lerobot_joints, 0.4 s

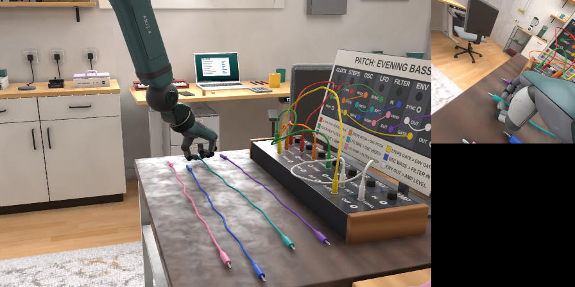R joints -3 58 104 -21 23, 643 54 823, 8 24 -97, 96 -27 1, 0, tips 18 36 106, 19 55 108, 7 44 66. Torso joints 705. Camera -10 -821 1188, 61 75 -28, 78 -63 -1
{"j1.pos": -2.6, "j2.pos": 57.8, "j3.pos": 103.8, "j4.pos": -21.4, "j5.pos": 23.0, "grip.pos": 0, "thumb_x.pos": 17.6, "thumb_y.pos": 35.8, "thumb_z.pos": 105.9, "index_x.pos": 19.2, "index_y.pos": 54.9, "index_z.pos": 107.8, "middle_x.pos": 6.7, "middle_y.pos": 43.8, "middle_z.pos": 65.6, "t1.pos": 705.0}

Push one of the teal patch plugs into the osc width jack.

{"j1.pos": -1.5, "j2.pos": 50.4, "j3.pos": 107.7, "j4.pos": -21.7, "j5.pos": 11.5, "grip.pos": 1, "thumb_x.pos": 18.6, "thumb_y.pos": 39.9, "thumb_z.pos": 103.8, "index_x.pos": 19.3, "index_y.pos": 50.4, "index_z.pos": 105.2, "middle_x.pos": 6.7, "middle_y.pos": 44.8, "middle_z.pos": 63.1, "t1.pos": 705.0}
